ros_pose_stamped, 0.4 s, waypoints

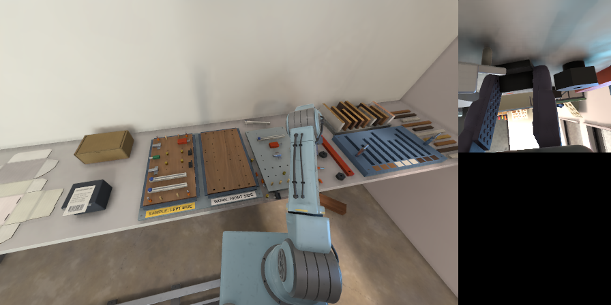R 587 -264 1, -51 -27 -82, 46 -89 0, 29. Base. Head 2 49. Camera 18 187 657, 65 2 -76, 3 -100 0
pose: {position: {x: 0.5866, y: -0.2640, z: 0.0015}, orientation: {x: 0.926, y: 0.225, z: -0.294, w: 0.073}}
gripper: {position: 0.0287}
base: {forward: 0.0000, left: 0.0000, turn_left: 0.000}
head: {pan: 0.026, tilt: 0.863}

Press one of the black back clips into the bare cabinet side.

pose: {position: {x: 0.5809, y: -0.2201, z: 0.0346}, orientation: {x: 0.919, y: 0.287, z: -0.270, w: -0.005}}
gripper: {position: 0.0000}
base: {forward: 0.0000, left: 0.0002, turn_left: 0.000}
head: {pan: 0.025, tilt: 0.862}
